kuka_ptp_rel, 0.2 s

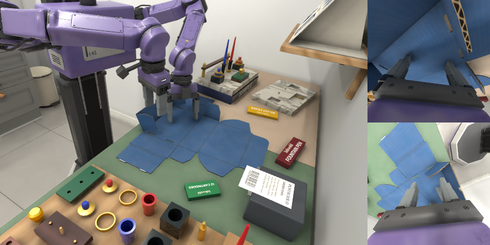R joints 113 32 72 91 -40 -98 4, 528 -107 110, 2 6 -100, -99 16 -1, 55. L joints 115 19 56 95 -60 -60 52, 539 25 18, 23 -15 -96, 55 84 0, 88. Torso joints 681. Base. Camera 951 -529 466, -49 67 -57, 77 63 8

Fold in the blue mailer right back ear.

R: PTP_REL {A1 -0.14, A2 -2.26, A3 -2.13, A4 -6.73, A5 -0.65, A6 3.80, A7 10.04}
L: PTP_REL {A1 -0.02, A2 0.02, A3 -0.03, A4 0.03, A5 -0.06, A6 0.05, A7 0.02}
